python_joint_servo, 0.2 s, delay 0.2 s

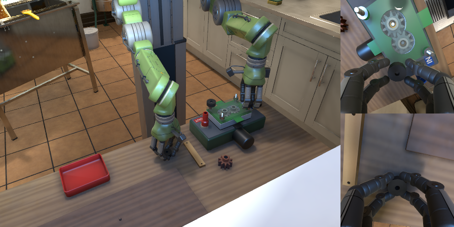R joints 8 -17 79 24 147 104 -145, 499 -259 877, 0 0 -100, 24 -97 1, 8, tips 18 -13 145, 18 12 145, -18 12 146, -18 -11 145. L joints -18 -6 82 26 46 -128 33, 520 59 993, 0 0 -100, -86 51 1, 26, tips 19 21 146, 18 -21 146, -18 -22 146, -18 21 146. Torso joints 803. Base. Camera 1087 -517 1548, -71 34 -61, 45 89 -3
right.servo_j([0.142, -0.293, 1.385, 0.424, 2.564, 1.824, -2.530])
right.gripper.move(0.008)
right.move_thumb(0.018, -0.013, 0.145)
right.move_index(0.018, 0.012, 0.145)
right.move_middle(-0.018, 0.012, 0.146)
right.move_ring(-0.018, -0.011, 0.145)
left.servo_j([-0.307, -0.106, 1.432, 0.461, 0.799, -2.242, 0.574])
left.gripper.move(0.026)
left.move_thumb(0.019, 0.021, 0.146)
left.move_index(0.018, -0.021, 0.146)
left.move_middle(-0.018, -0.022, 0.146)
left.move_ring(-0.018, 0.021, 0.146)
torso.move(0.803)
base.move(0.000, 0.000, 0.000)

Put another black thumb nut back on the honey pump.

right.servo_j([0.142, -0.294, 1.387, 0.424, 2.563, 1.825, -2.531])
right.gripper.move(0.000)
right.move_thumb(0.018, -0.007, 0.142)
right.move_index(0.019, 0.003, 0.142)
right.move_middle(-0.017, 0.003, 0.141)
right.move_ring(-0.018, -0.001, 0.140)
left.servo_j([-0.306, -0.113, 1.502, 0.367, 0.764, -2.184, 1.423])
left.move_thumb(0.019, 0.022, 0.146)
